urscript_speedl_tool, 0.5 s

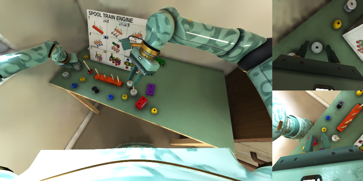R -15 310 232, -43 87 -26, -51 0 86, 27. L -421 454 477, -14 87 48, 96 -1 28, 58. Base. Camera 488, 0 86 51, 100 0 0

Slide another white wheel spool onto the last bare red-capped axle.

speedl(in_tool([0.000, 0.000, 0.000, 0.00, 0.00, 0.00]), a=5) # right
rq_move(193) # right
speedl(in_tool([-0.017, 0.000, 0.030, 0.00, 0.00, 0.00]), a=5) # left
rq_move(121) # left
set_base([0.000, 0.000, 0.000])
